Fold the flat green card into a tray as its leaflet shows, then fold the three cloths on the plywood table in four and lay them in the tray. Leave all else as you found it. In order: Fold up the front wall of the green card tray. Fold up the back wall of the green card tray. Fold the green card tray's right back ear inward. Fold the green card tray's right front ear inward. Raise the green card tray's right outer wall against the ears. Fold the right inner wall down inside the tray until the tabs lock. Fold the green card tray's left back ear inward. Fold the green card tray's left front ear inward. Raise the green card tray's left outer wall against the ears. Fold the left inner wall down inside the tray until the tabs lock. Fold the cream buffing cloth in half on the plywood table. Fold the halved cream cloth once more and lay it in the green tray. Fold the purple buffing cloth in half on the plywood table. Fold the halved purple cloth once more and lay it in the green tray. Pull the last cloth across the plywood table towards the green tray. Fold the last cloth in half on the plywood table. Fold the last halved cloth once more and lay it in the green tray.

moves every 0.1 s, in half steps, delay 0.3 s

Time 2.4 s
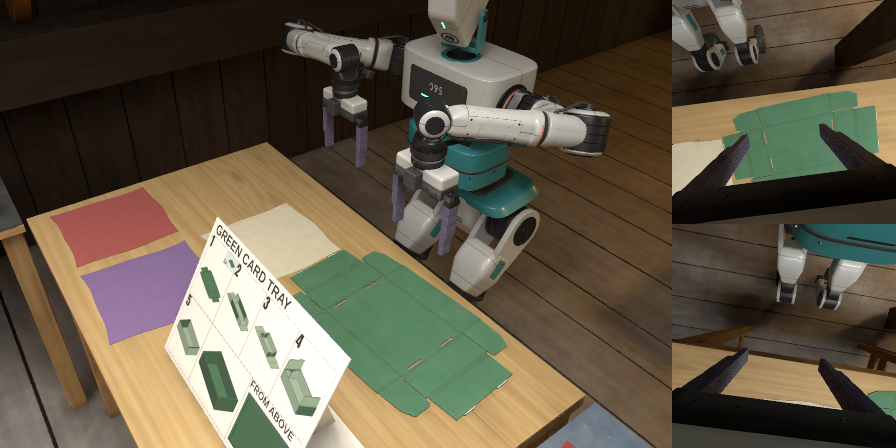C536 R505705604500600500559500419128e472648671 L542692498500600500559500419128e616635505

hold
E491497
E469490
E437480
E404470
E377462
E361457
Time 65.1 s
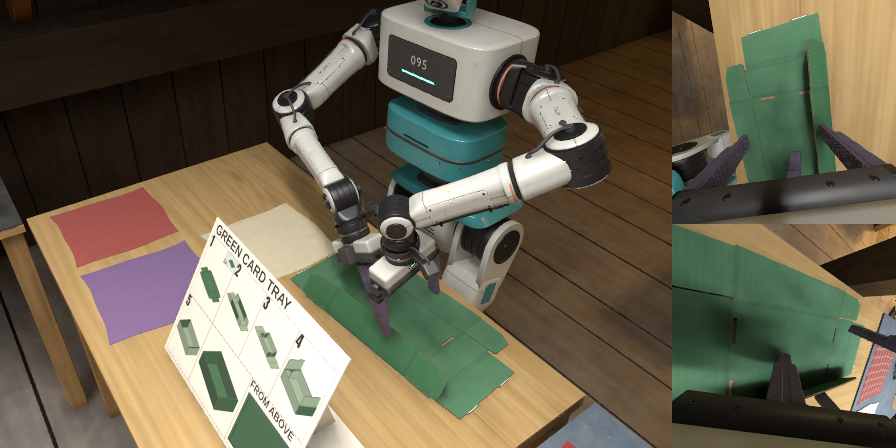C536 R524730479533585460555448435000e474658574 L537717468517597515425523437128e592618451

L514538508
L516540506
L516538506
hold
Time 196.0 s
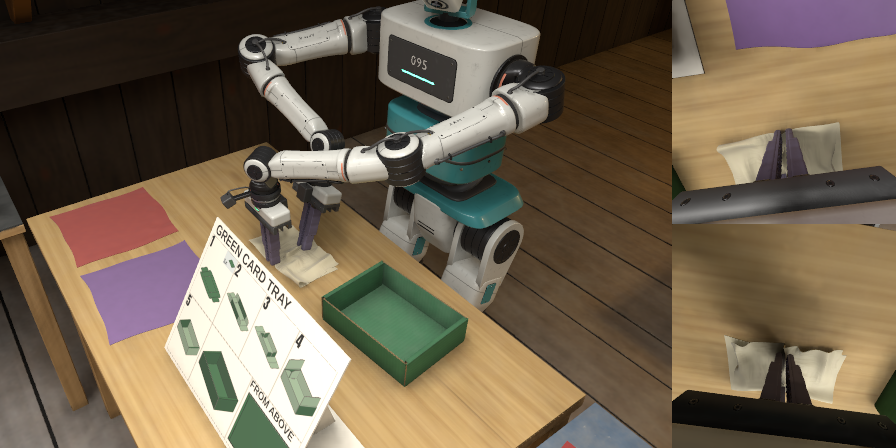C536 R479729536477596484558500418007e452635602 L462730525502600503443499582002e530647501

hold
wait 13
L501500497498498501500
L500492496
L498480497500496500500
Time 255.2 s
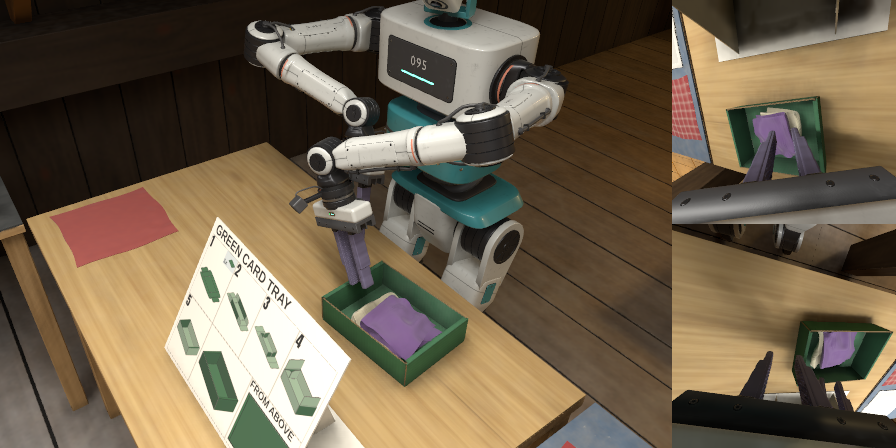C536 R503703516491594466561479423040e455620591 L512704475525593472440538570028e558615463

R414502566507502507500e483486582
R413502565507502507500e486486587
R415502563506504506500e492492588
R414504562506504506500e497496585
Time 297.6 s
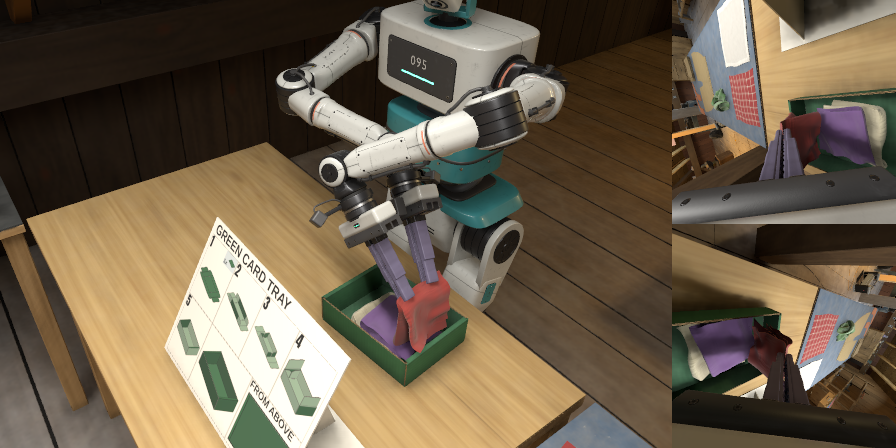C536 R543693463523569431547430445003e477641564 L531693452546572448453570554002e561607463

hold
hold
hold
hold
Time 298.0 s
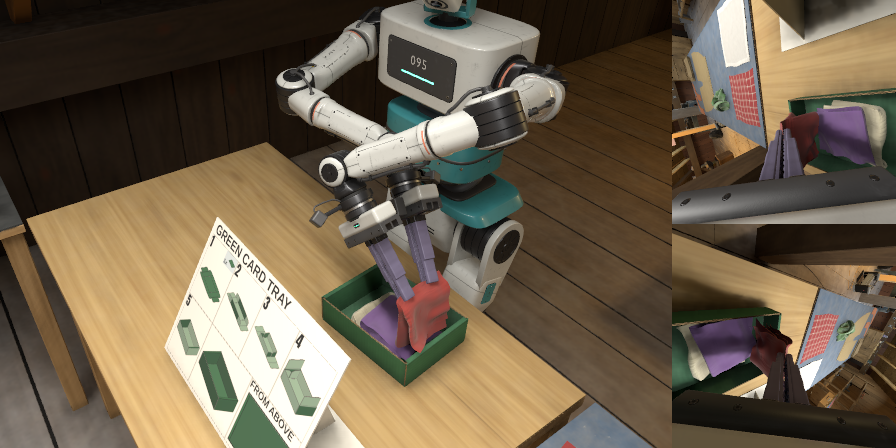C536 R543693463523569431547430445003e477641564 L531693452546572448453570554002e561607463

hold
hold
hold
hold
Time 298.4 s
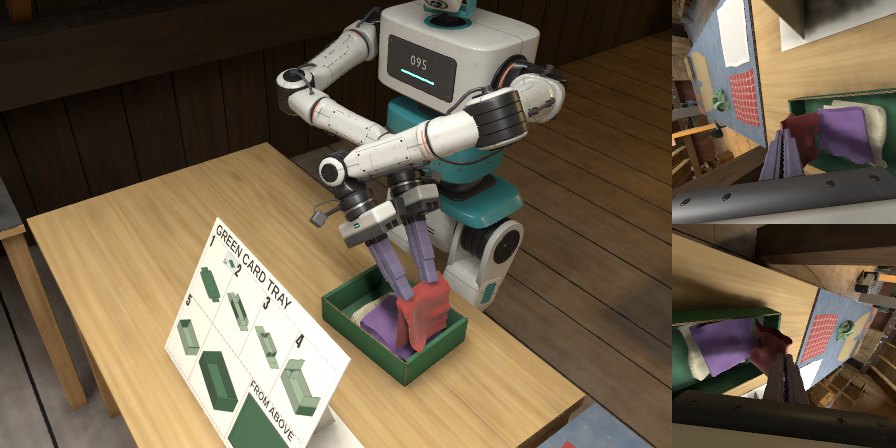C536 R543693463523569431547430445003e477641564 L531693452546572448453570554002e561607463

hold
hold
hold
hold
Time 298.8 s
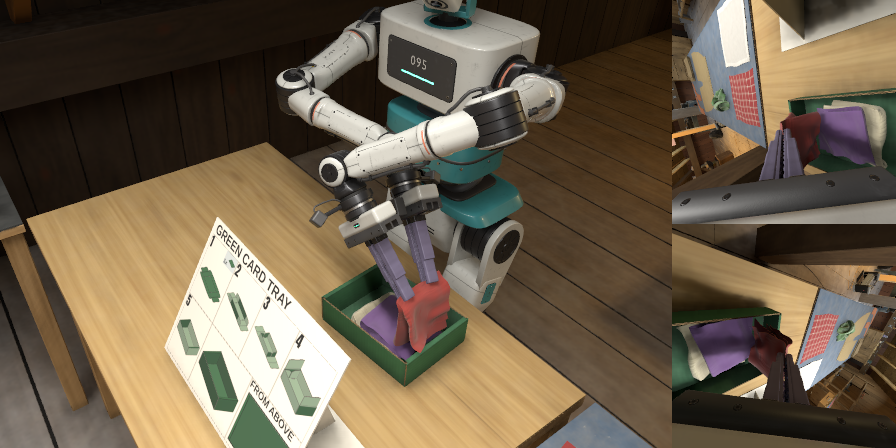C536 R543693463523569431547430445003e477641564 L531693452546572448453570554002e561607463

R498510501 L498508501
R498518504 L497518502
R493526507 L493528507
R490532514503500501500 L489532512501500502500
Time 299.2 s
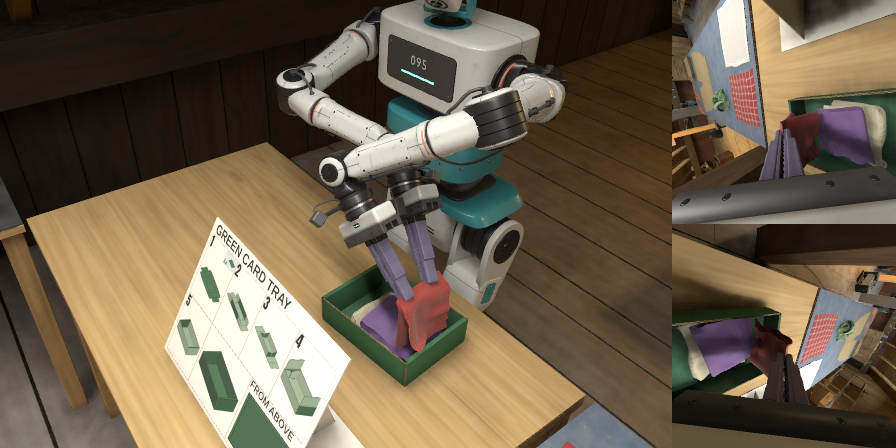C536 R543694463523569431547431445003e477641564 L531694452546572448453570554002e561608463

R484530520505500504500 L484530520505502504500
R480526524506500506500 L480526524506502506500
R478524528509500506500 L477524527507500507500
R475524528510500508500 L475526528510500508500
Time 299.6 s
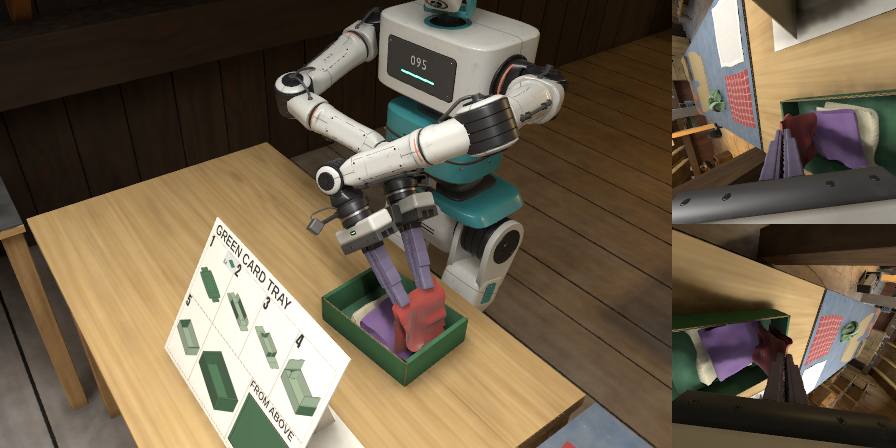C536 R541700466522571432547432444003e476644566 L529700455545573449452568555002e558612464

R477524527511498510500 L477526527511500510500
R478526528513500509500 L477524527511500510500
R476526529513500509500 L477524527511500510500e493504504
R477526527511500510500 L477526527511500510500e493506504
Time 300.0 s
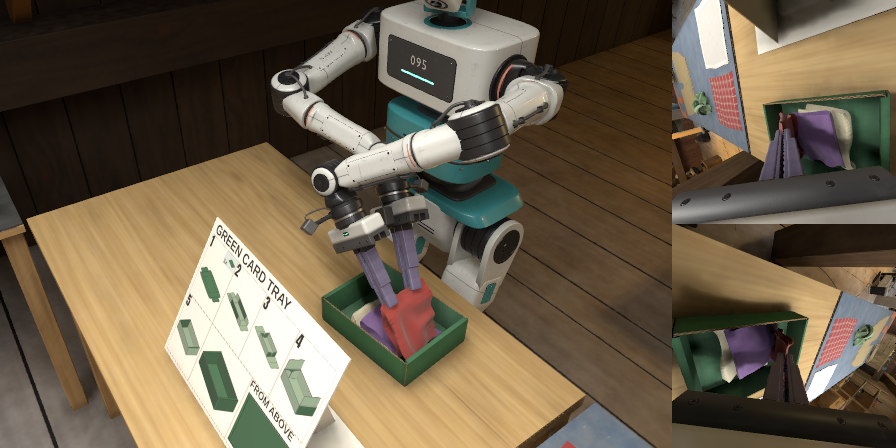C536 R536705472517576437551439440003e473643568 L524705461541579454449562560002e556615465

R478526526511500510500 L477526527511500510500
R479528527511500510500 L478528526511500510500
R478528526511500510500 L478530526512500511500
R478528526513500509500 L478530526512500511500
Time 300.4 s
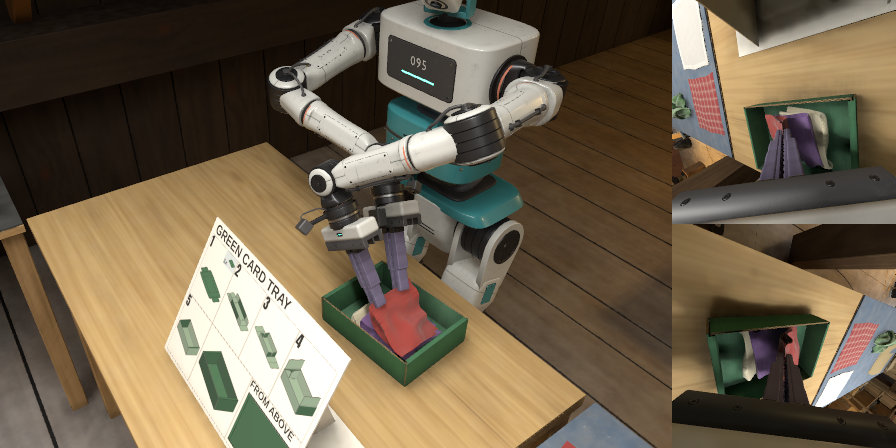C536 R531711478512582444555448435003e472641569 L519711467535585460445553564002e554617465

R482524521513500509500 L483522518510500508500
R488516515509500506500 L489516512509500506500
R494508506 L493510507
R499504503501500502500
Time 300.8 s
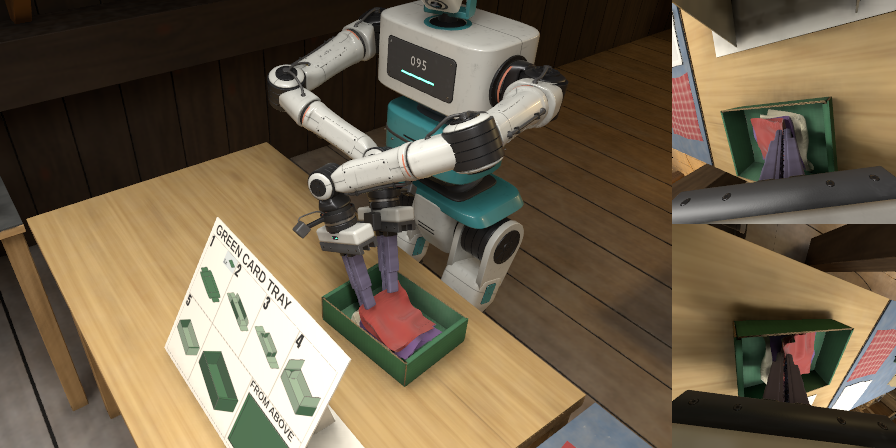C536 R526717483506587451559457431003e472641569 L514717472529590468441544568002e554620465

hold
hold
hold
hold
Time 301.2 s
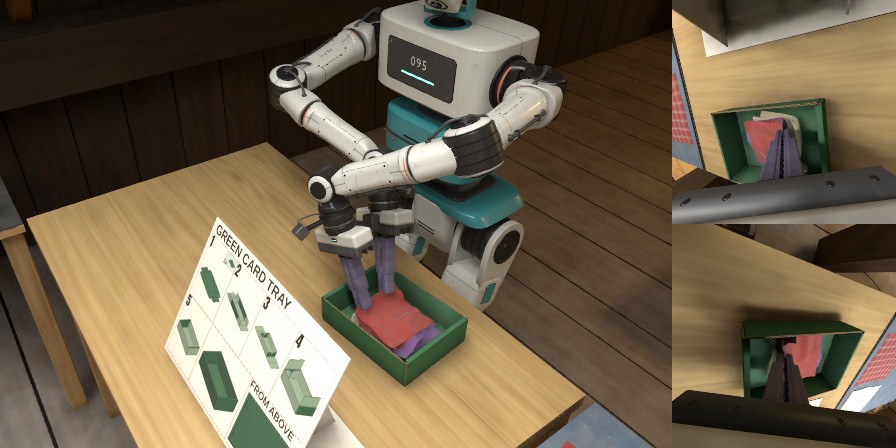C536 R525718484504588453559460430003e472641568 L513718473528591470440541569002e554621464

hold
hold
hold
R501496502500500500525 L500496500500500500526
R499494503 L498494501
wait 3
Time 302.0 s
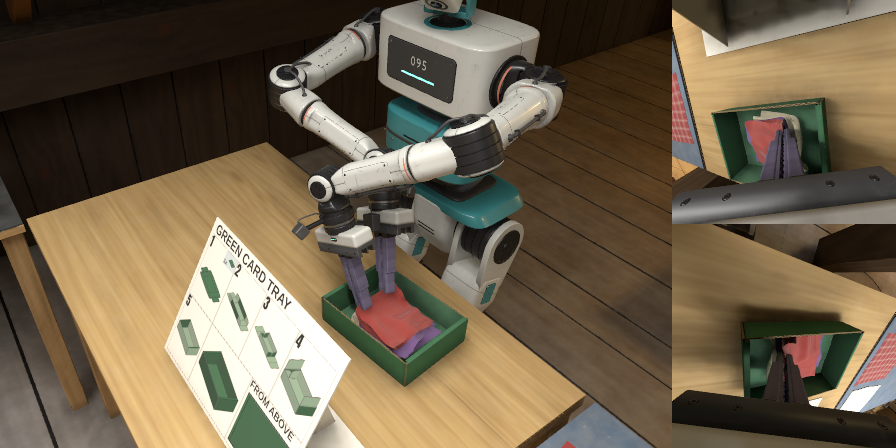C536 R525718484504588453559460430013e472640568 L513718473528591470440541569002e555621464

hold
hold
hold
hold
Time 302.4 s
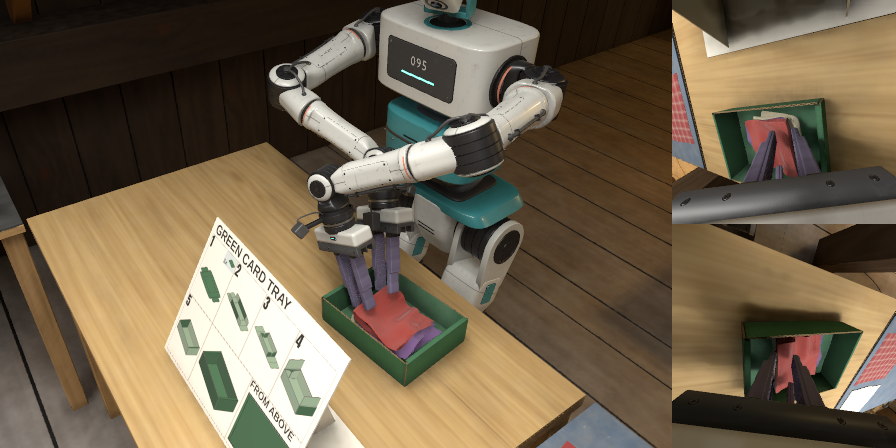C536 R525718484504588453559460430028e472640568 L513717473528591470440541569028e554620465

hold
L501500502
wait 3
R498492501 L497492502
R496484505 L496484505
R492474510 L494476509
R490466511 L491468513
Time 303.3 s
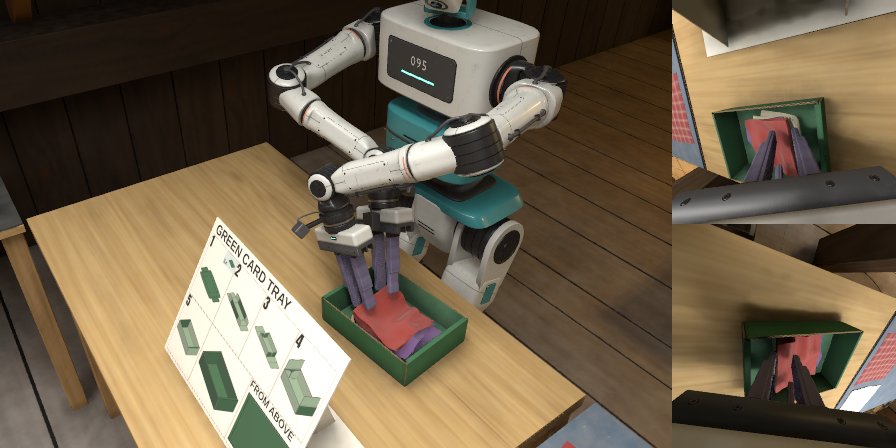C536 R525717484504588453559460430028e472640569 L513717473528591470440541569028e554620465

R487454513 L486456516
R485446517 L483446518
R481442519 L482442521
R484446520 L481444519
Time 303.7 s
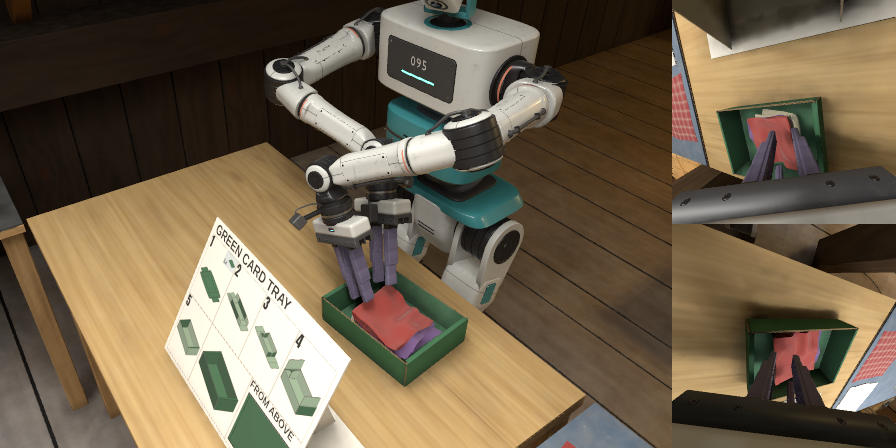C536 R524711486504588453559460430028e468635571 L512711475527591470440541569028e554617466

R490466511 L490466511
L498488504
R500500500
hold
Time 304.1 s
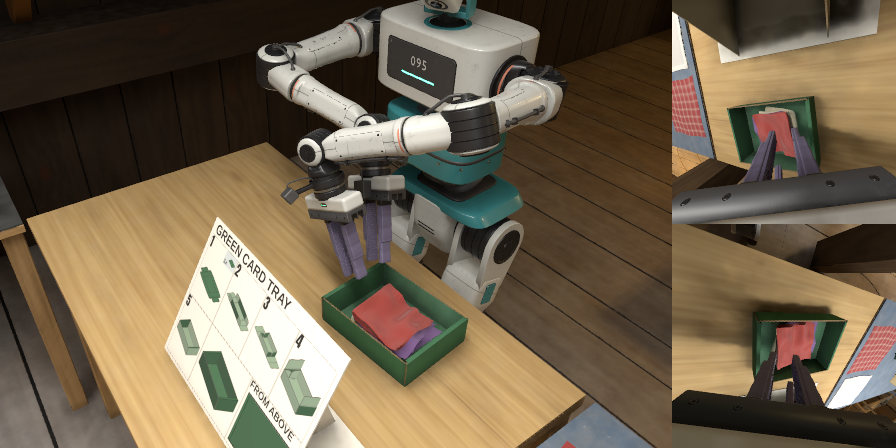C536 R520699490504588452559459430028e464629575 L508699479527591470440541569028e552612468

R498498504500500500540 L498500501500500500540
R490492518501500502540 L496494505501502502540
R480486536504500502540 L494484509502502503540
R467476561505500504540 L490472514505500504540
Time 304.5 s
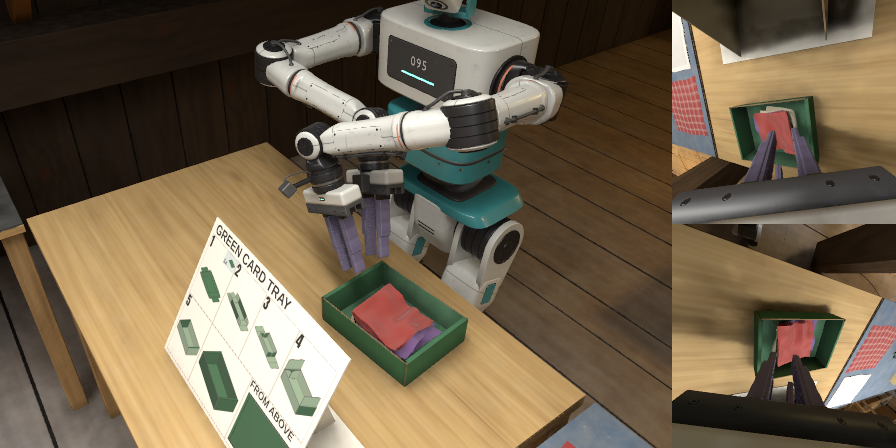C536 R520699490504588453559460430028e464629575 L508699479528591470440541569028e552611468

R460470580508500505540 L485464517509500506540
R454468588509500506540 L484462520509500506540
R454468588510502508540 L487464520507500507540
R451470588511502507540 L492466521508500509530
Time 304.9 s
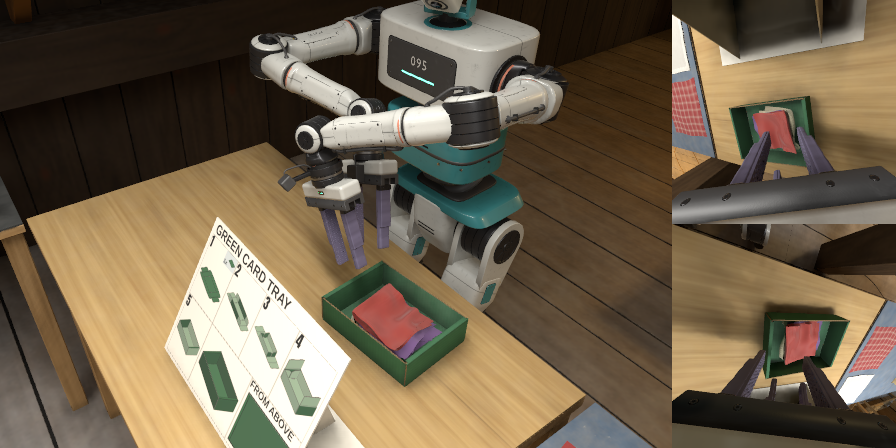C536 R514694501502589455560463429068e458624584 L506694482525593472440537571070e553609468

R449474587513502506540e475466577 L493468523510502508500
R449476587512502504540e482468580 L493468523510502508500
R448476590512502504540 L493468523510502508500
R448476590513502506531 L496468524510502508500
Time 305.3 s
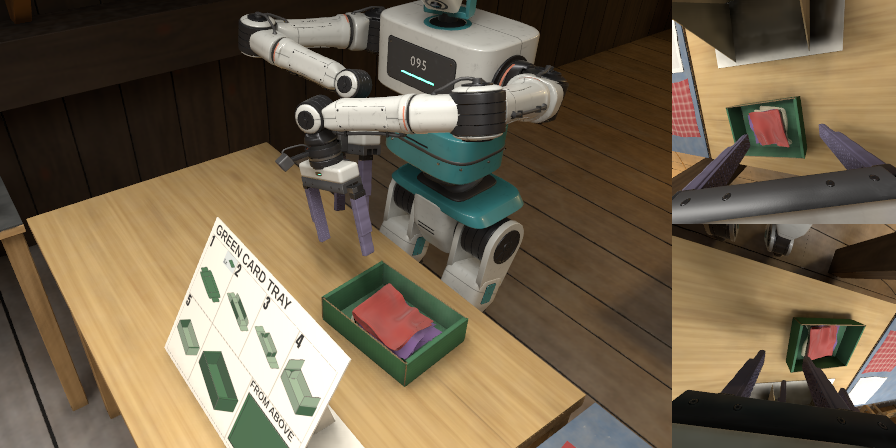C536 R504688520497592461561471427068e452617601 L503686486519596478438529573128e556606467

R447478588513502506500 L499470524510502508500
R444480587514504503500 L503472524510502508500
R442482589514504500500 L508474528509502506500
R441482587514502500500 L509474530509500506500
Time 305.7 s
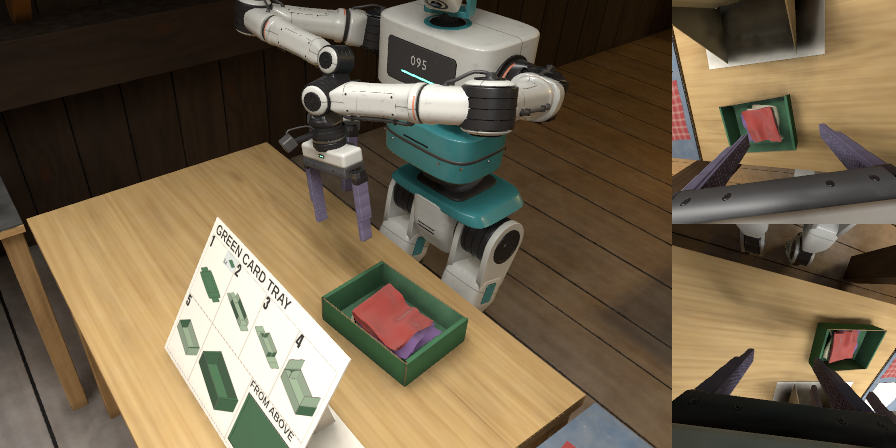C536 R493682539493595469561479424120e449613620 L502679491512598485438519576128e560603465

R444484583513502501500e519498590 L510476527508500505500
R456486568511502502500 L509480522508502505500
R467490549510502501500 L506486517
R481496526
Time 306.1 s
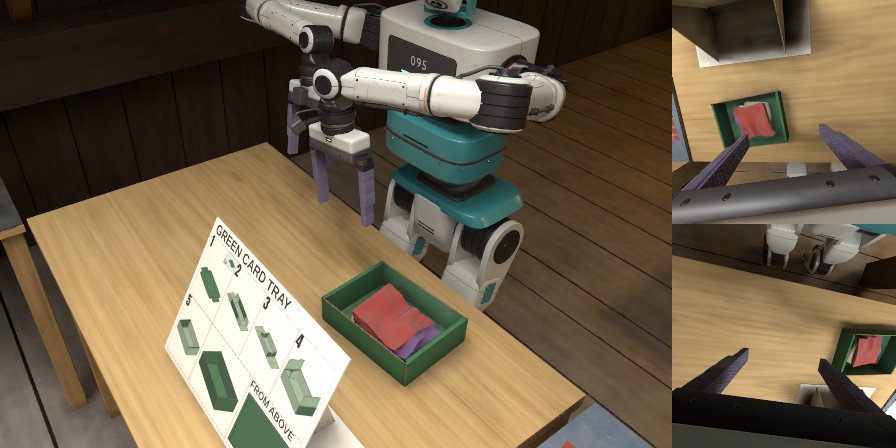C536 R480678558492597478560487421128e452613642 L504673497507599491438511577128e563601464

L499498503
L500500500
L500500500501500502500
hold
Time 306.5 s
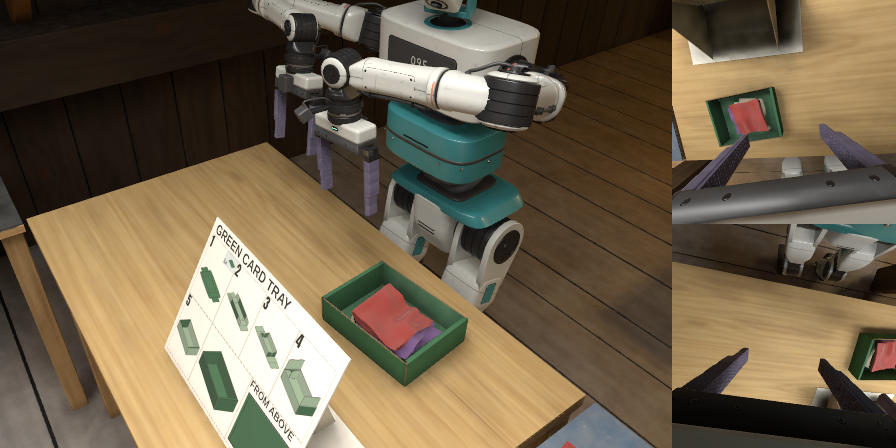C536 R474676567492598483559491420128e454614649 L505671500505600494438508578128e564600464

hold
hold
hold
L502500499
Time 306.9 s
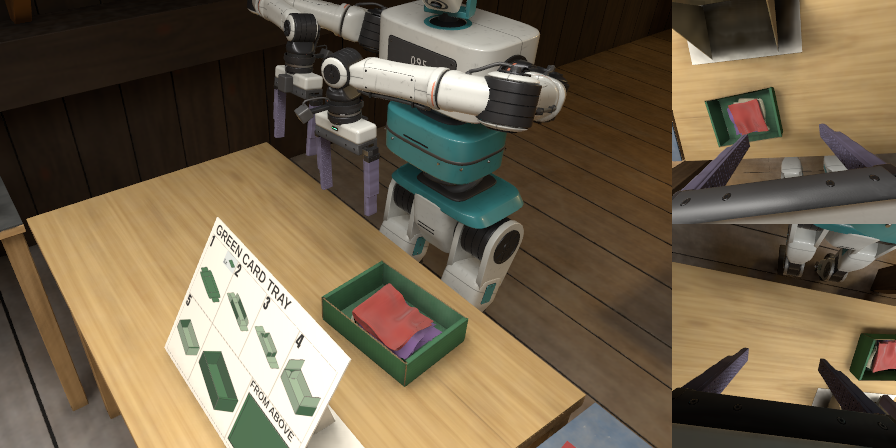C536 R474676567491598483559491420128e454613648 L505671500504600494438507578128e565600463

R499500498
hold
hold
hold
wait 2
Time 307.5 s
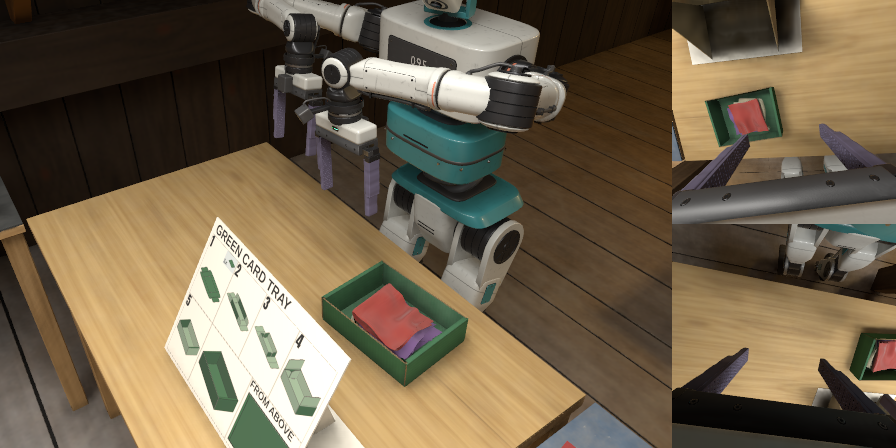C536 R474676567491598483559491420128e454613648 L505671500504600494438507578128e565600463

hold
hold
hold
hold
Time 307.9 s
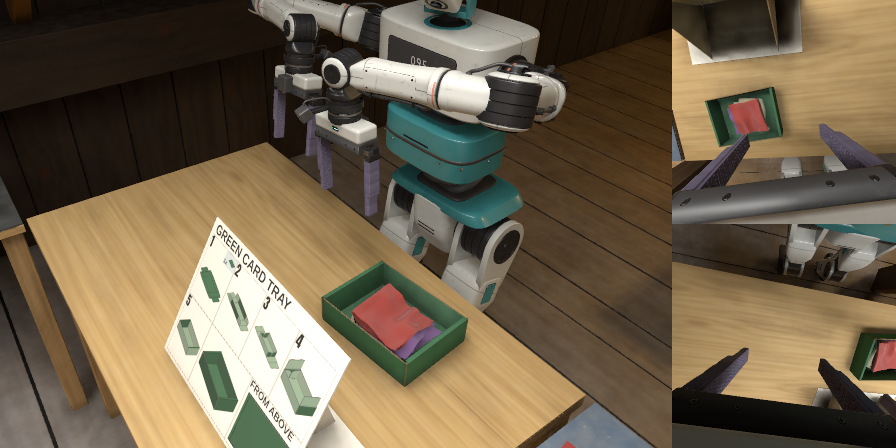C536 R474676567491598483559491420128e454613648 L505671500504600494438507578128e565600463

hold
hold
hold
hold
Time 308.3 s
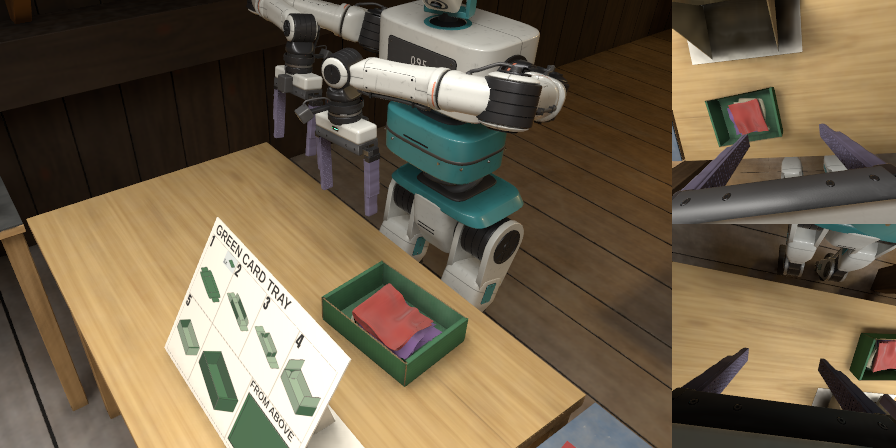C536 R474676567491598483559491420128e454613648 L505671500504600494438507578128e565600463

done
